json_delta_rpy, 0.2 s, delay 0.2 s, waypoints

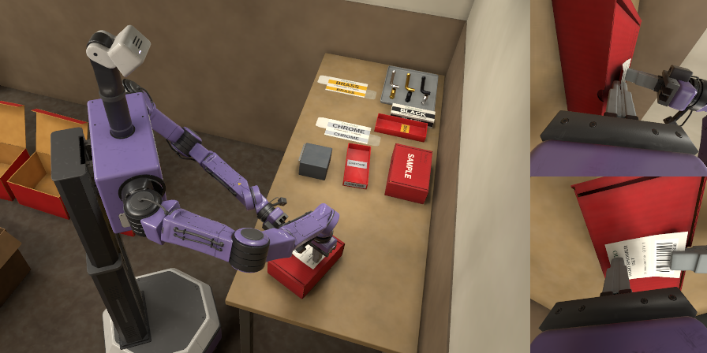R 566 -296 88, 0 0 -100, -52 85 0, 0. L 517 -216 89, 50 -80 -34, 18 -29 94, 0. Base. Camera 117 -1070 1440, 21 64 -74, 96 -29 2

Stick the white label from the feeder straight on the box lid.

{"right": {"position": {"x": -14.7, "y": 23.1, "z": -0.8}, "rotation": {"roll": 0.0, "pitch": 0.1, "yaw": 0.0}}, "left": {"position": {"x": 0.2, "y": 0.1, "z": 0.3}, "rotation": {"roll": 0.0, "pitch": 0.0, "yaw": -0.1}}}
